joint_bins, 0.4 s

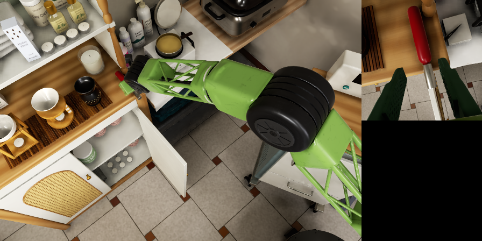R joints 5 53 72 -16 26 27, 1151 -122 992, 47 -16 -87, -33 -94 -1, 48. Torso joints 675. Camera 679 261 1896, 23 -36 -90, -85 -53 -1

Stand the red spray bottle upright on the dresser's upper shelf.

128 131 123 126 130 129 107 128
